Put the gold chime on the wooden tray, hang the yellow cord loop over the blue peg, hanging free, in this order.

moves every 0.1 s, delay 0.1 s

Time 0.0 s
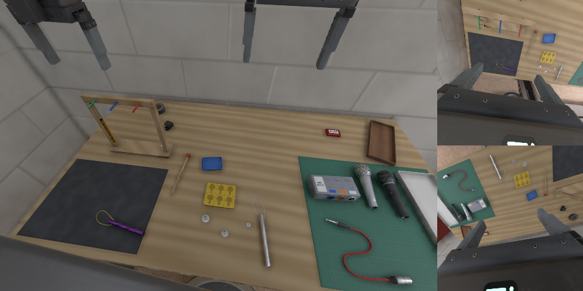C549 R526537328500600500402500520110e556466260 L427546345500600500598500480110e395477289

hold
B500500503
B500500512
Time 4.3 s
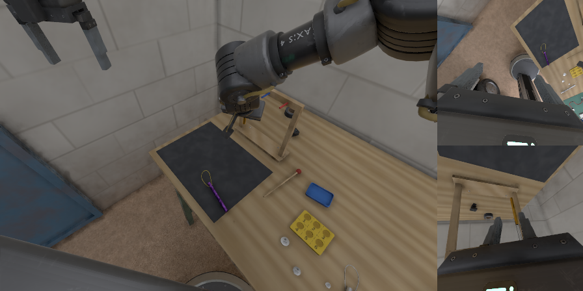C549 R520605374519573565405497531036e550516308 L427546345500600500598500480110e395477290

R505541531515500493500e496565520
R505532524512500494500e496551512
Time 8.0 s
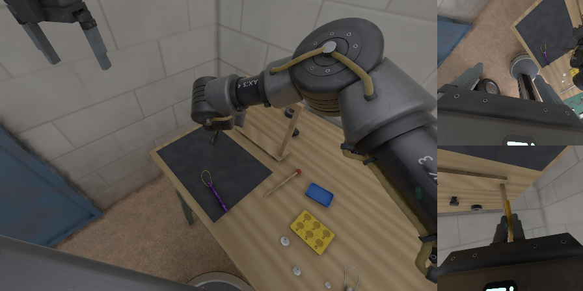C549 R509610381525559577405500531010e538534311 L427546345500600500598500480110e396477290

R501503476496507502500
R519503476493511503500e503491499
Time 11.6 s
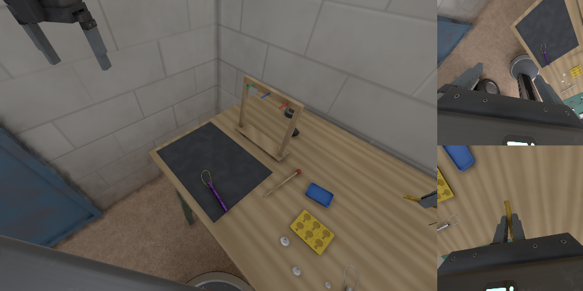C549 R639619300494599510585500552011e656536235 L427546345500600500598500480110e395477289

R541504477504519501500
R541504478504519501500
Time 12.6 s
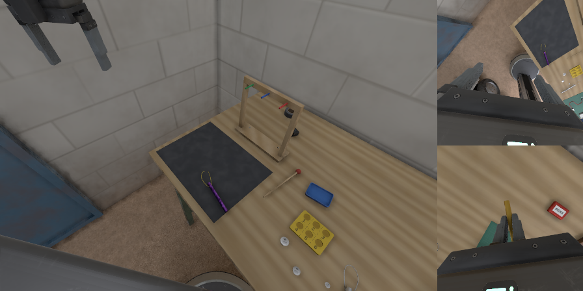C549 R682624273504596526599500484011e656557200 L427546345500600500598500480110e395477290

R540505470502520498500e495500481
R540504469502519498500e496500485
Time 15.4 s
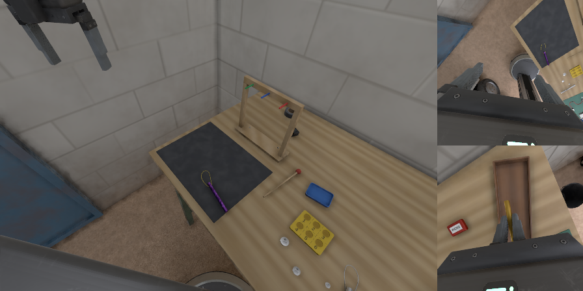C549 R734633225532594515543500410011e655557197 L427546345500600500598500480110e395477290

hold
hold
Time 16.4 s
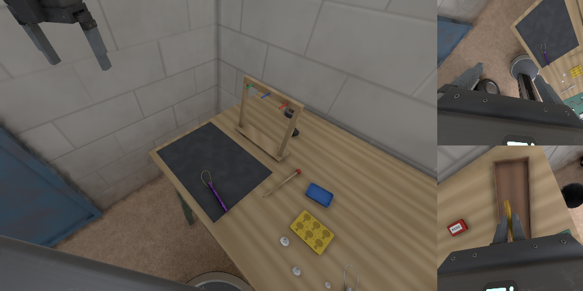C549 R734633225532594515543500410011e655557197 L427546345500600500598500480110e395477290

hold
hold
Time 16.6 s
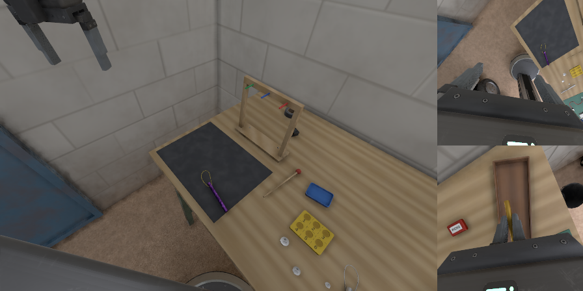C549 R734633225532594515543500410011e655557197 L427546345500600500598500480110e395477290

hold
hold
R504503500501500498500
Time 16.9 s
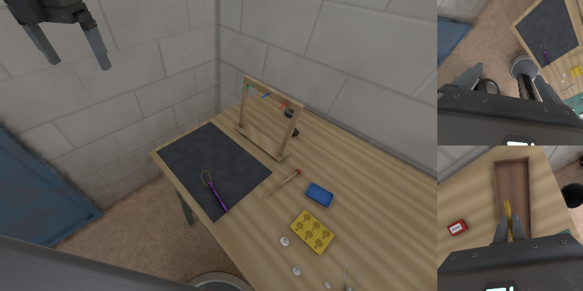C549 R734633225532594515543500410011e655557197 L427546345500600500598500480110e395477290

R509507501502500496500
R515513502503500492500
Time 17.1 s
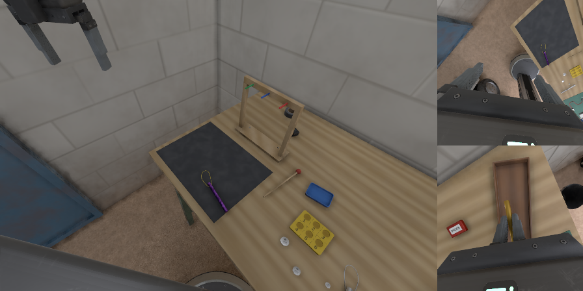C549 R736634225534592517543500410011e655557197 L427546345500600500598500480110e395477290

R519517504505500489500
R520521505506500488500
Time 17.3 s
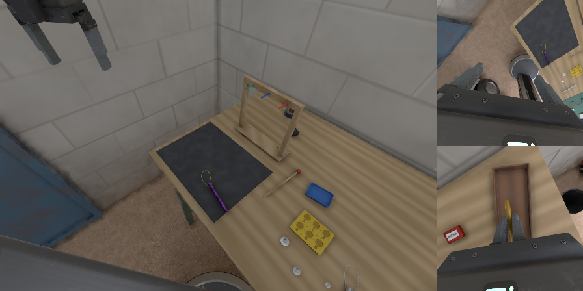C549 R740638225541589519543500410011e654559195 L427546345500600500598500480110e395477290

R517521507506500488500
R512519506505500490500
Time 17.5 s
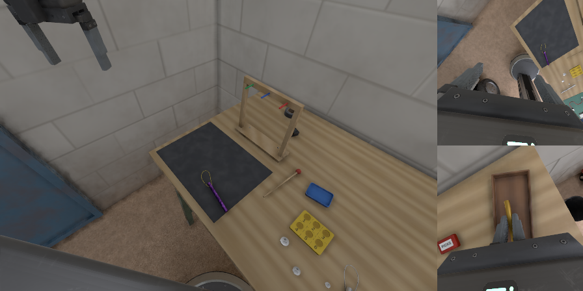C549 R744643227548585523543500410011e654561195 L427546345500600500598500480110e395477290

R507515504503500494500
R503509502
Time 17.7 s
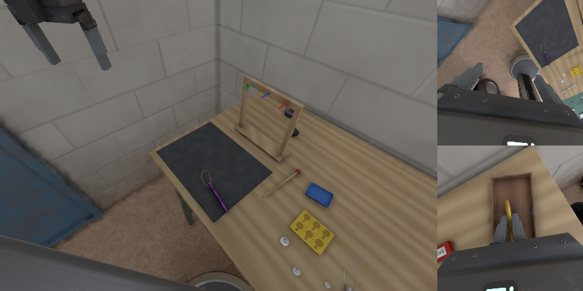C549 R746646228552582525543500410011e654562196 L427546345500600500598500480110e395477290

R501505501500500499513
R499503499
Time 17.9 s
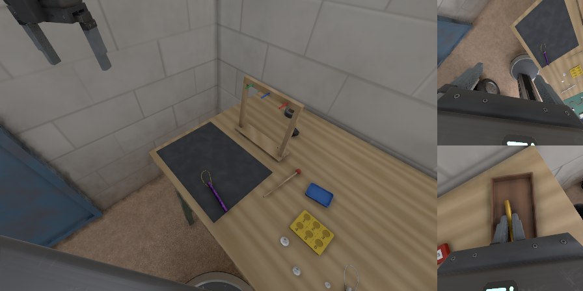C549 R746647228553581525543500410011e655561197 L427546345500600500598500480110e395477290

hold
hold
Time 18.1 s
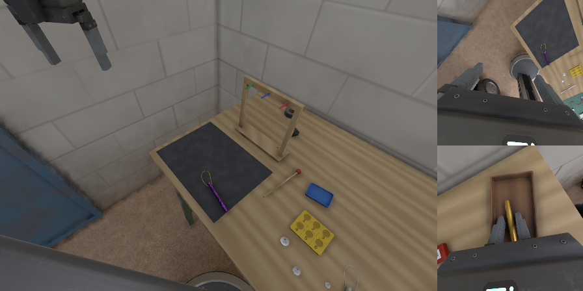C549 R746647228553581525543500410024e655560197 L427546345500600500598500480110e395477290

hold
hold
hold
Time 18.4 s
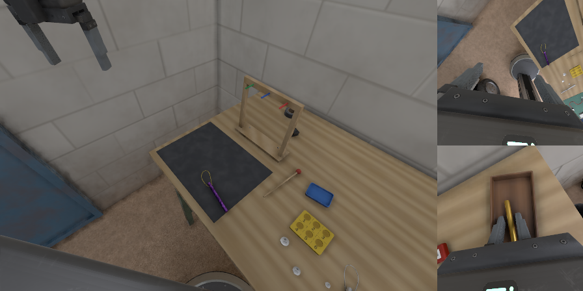C549 R746647228553581525543500410024e655561197 L427546345500600500598500480110e395477290

R500494500 L499507498501502497460
R500487500e499492494 L498516496503504494460
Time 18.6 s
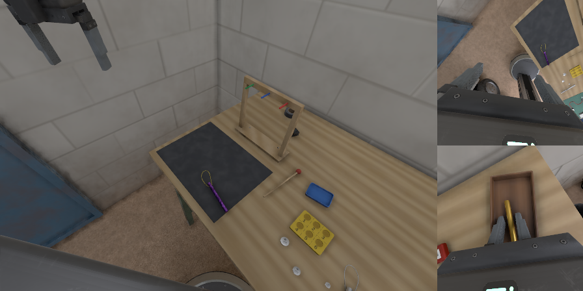C549 R746647228553581525543500410024e654560197 L427547345501600500598499478110e393478289

R496475498e496490484 L494526494505507490460
R492466496e492491475 L491535493506510487460
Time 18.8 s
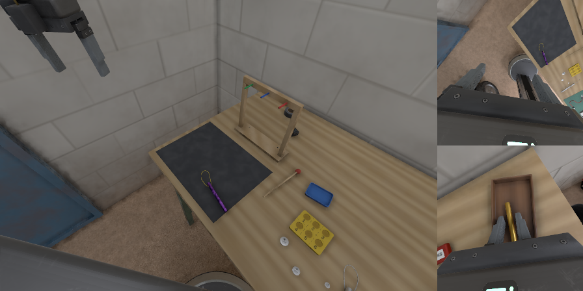C549 R745643228553581525543500410024e653558194 L426552344508600504596493474086e384483288

R485461492e488493465 L492539491507511485460
R479461489 L494539491508512485468
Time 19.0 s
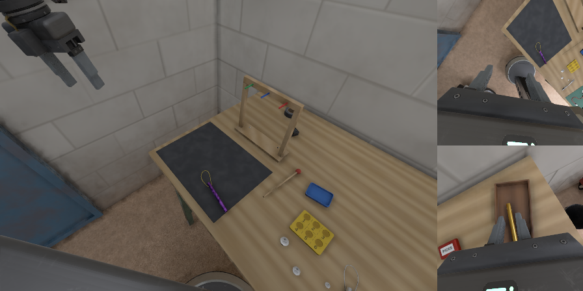C549 R743634226553581525543499410024e651556186 L425561342519598507593485465057e372493286

R476463486 L497537491509512487500
R475463485 L499537491510512487500
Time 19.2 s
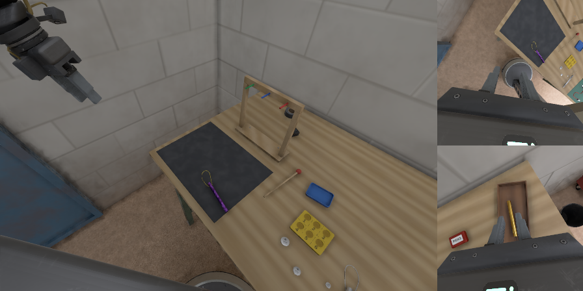C549 R738626223553581525543499410024e648554178 L424569340529595512587478456040e362504284

R475464486 L499537491510512488500
R476466487 L499537492510513489500
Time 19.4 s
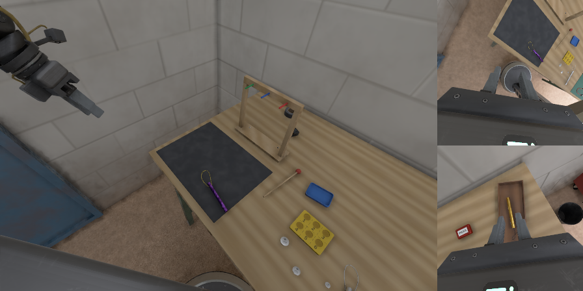C549 R732618220553581525543499410024e643551171 L424577338539591516580474447040e354517281

R481475490e486494480 L501536492510513490500
R488485494 L504535491511513491500
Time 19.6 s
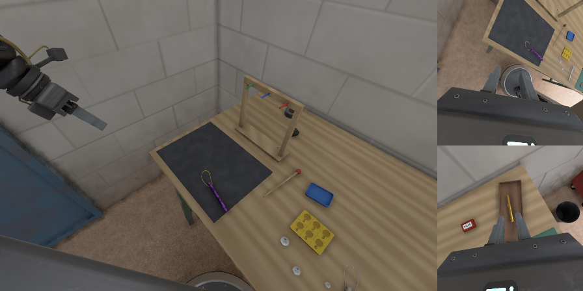C549 R728611217553581524543499410024e641549166 L424585336548586518573473437040e349531278

R495494497 L506535491512514492500
R499499499 L508534491512514493500
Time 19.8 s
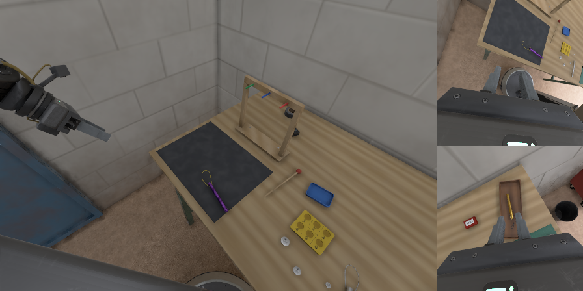C549 R727610217553581525543499410024e639549165 L425592335555581520564475428040e345546276

R500500500 L509533491512514494500
L510533491512515495500e500550486
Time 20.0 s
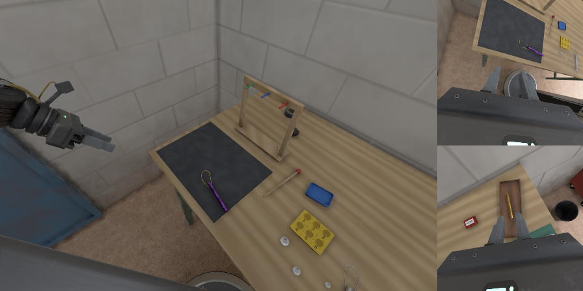C549 R727610217553581525543500410024e639549165 L427599333561576521555479419040e345560273

L512531491512515496500e502536488
L514530491512515498500e503527492
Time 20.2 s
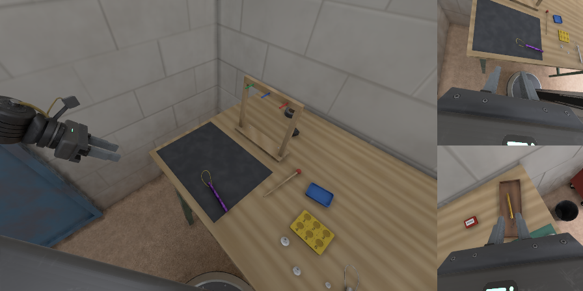C549 R727610216553581525543500410024e639549165 L430606331566573520545484412040e345568270

R500501500 L516528491512516499500
L518527491511516500500
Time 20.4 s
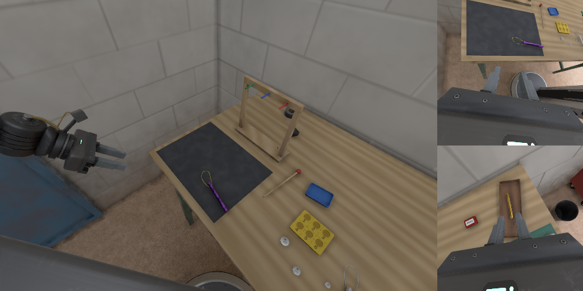C549 R726610217553581525543500410024e639549165 L433612329569570519534492406040e346572269

L520525492510516501500
L522523493510516502500e506509515
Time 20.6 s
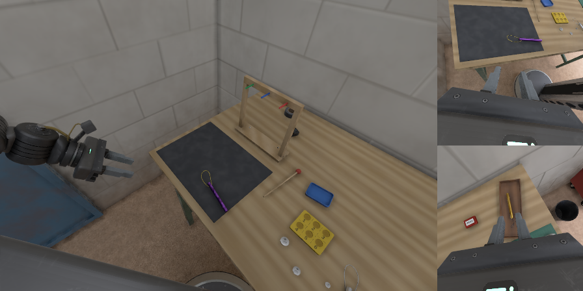C549 R726610217553581525543500410024e639549165 L437618327570569516522500403040e346573271

L524522493510517502500
L525520493509517503500
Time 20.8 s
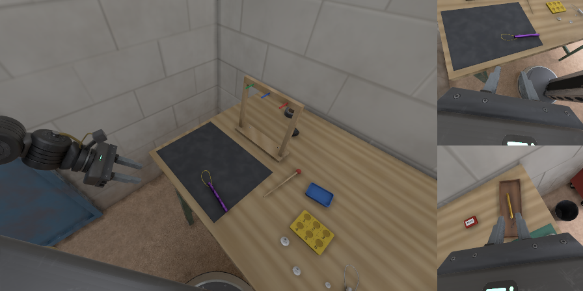C549 R726610217553581525543500410024e639549165 L443623325571569512510508401040e348578275

L527518494508517505500
L529516494508518506500
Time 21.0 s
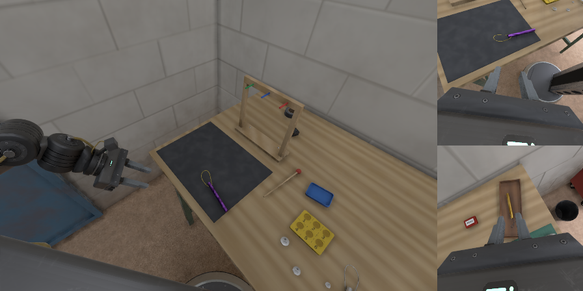C549 R726610217553581525543500410024e639549165 L448627324570571508497514401040e353585280

L531514494507518506500e528525537
L531513494506517506500e529513540
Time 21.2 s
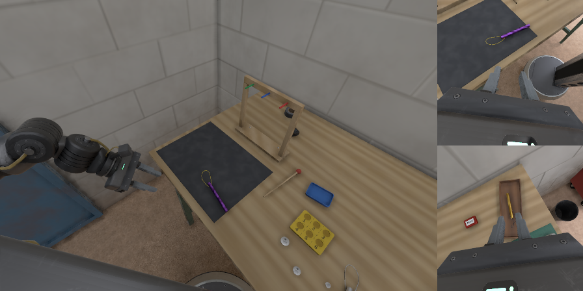C549 R726610217553581525543500410024e639549165 L455630323568573502483519403040e359591288

L532512495505517507500e532507545
L533510495504518508500e537503549
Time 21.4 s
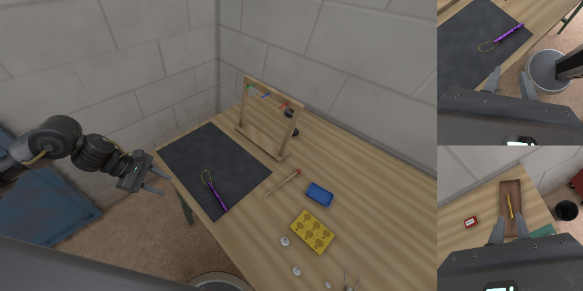C549 R726610217553581525543500410024e639549165 L462632321564577497470521407040e365593297

L533508495502518508500e542499550
L534506496502518508500e545494549
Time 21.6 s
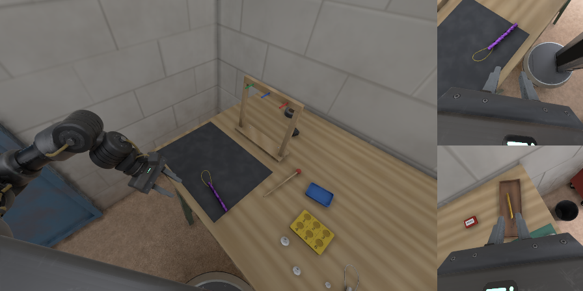C549 R726610217553581525543500410024e639549165 L469634320558581490456521413040e374593308

L534505496501517509500e548489548
L535504496500518509500e553483547
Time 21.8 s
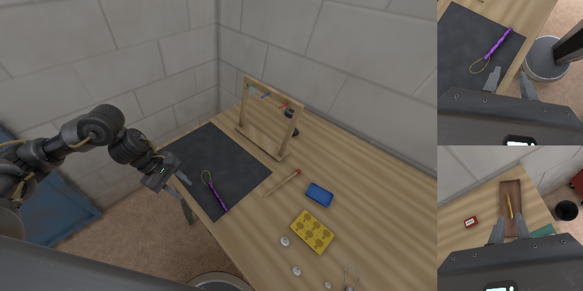C549 R726610217553581525543500410024e639549165 L476636319551584484444519420040e385591318

L535502496499518509500e555479543
L536501496498518509500e559475540
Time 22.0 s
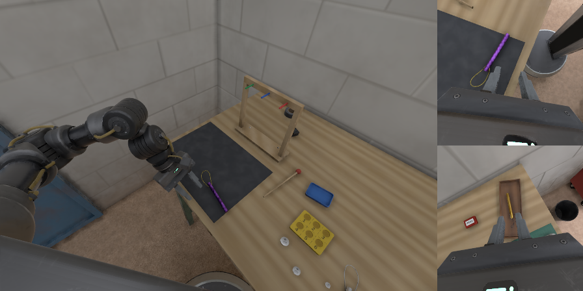C549 R726610217553581525543500410024e639549165 L484636319543587477432514428040e396587327

L535500497498517509500e560470535
L533498498497516509500e559469528
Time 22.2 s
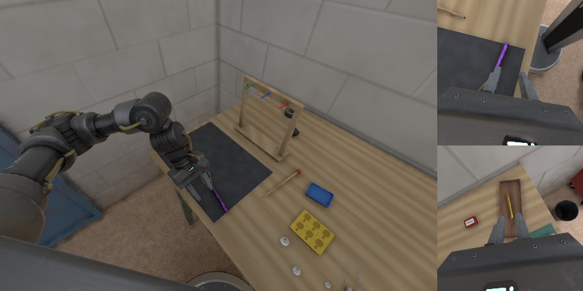C549 R726610217553581525543500410024e639549165 L491636318534589470423508437040e409581335

L526498498498512507500e548473519
L517499499498508504500e531479511
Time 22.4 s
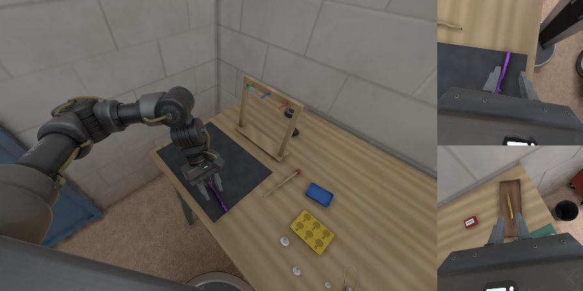C549 R726610216553581525543500410024e639549165 L497636318525590465417502445040e420575339

L509499499499505502500e516484506
L503499500e506489503
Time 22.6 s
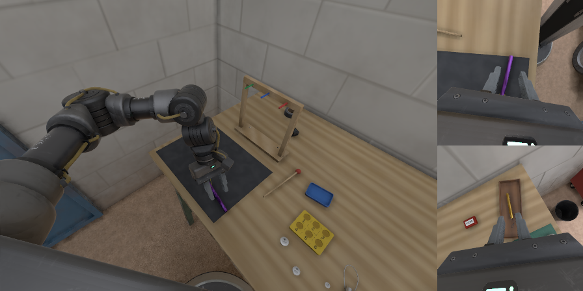C549 R726610217553581525543500410024e639549165 L499636318522590463414500448040e424571341

hold
hold
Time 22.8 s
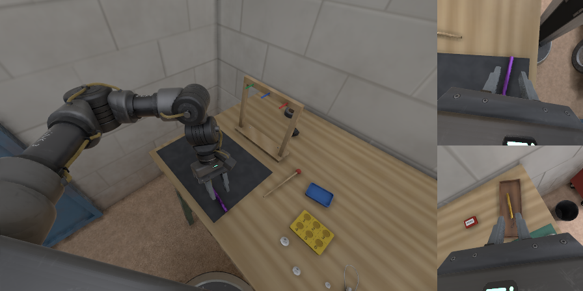C549 R726610217553581525543500410024e639549165 L500636318522590463414500449040e425570341

hold
L500505500
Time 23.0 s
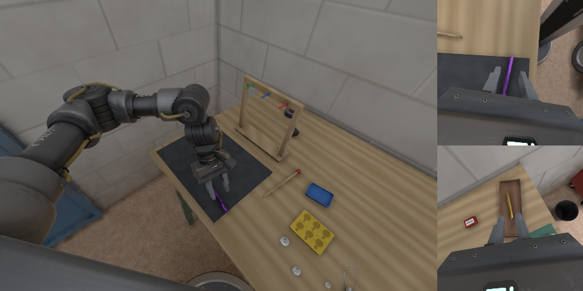C549 R726610217553581525543500410024e639549165 L500636318522590464414500448040e424570341

L500510499e500500500
L501517498500501500500e503497501
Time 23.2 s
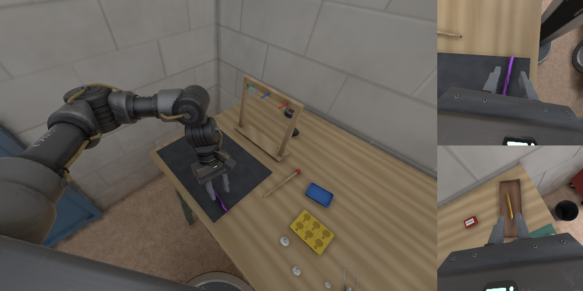C549 R726610217553581525543500410024e639549165 L500638317522590464414500449040e425570341

L501521499e504498501
L500521500e502501500
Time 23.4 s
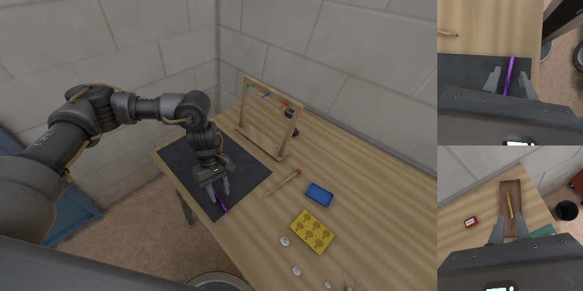C549 R726610217553581525543500410024e639549165 L500643317521590463414500449040e426570341

L500517500e502502500
L499511500e500505499
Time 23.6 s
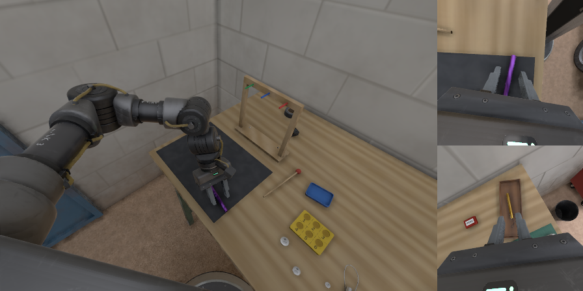C549 R726610217553581525543500410024e639549165 L500646317522590463414500449040e426570341

L499506500e499504499
hold
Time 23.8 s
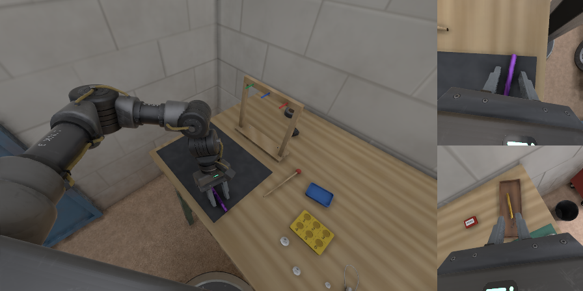C549 R726610217553581525543500410024e639549165 L500648317522590463414500449040e426571341

L500501500
hold
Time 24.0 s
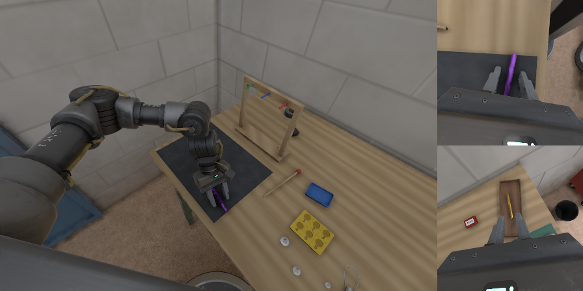C549 R726610217553581525543500410024e639549165 L500648317522591463414500449040e426571341

L500500500500500500460
hold
hold
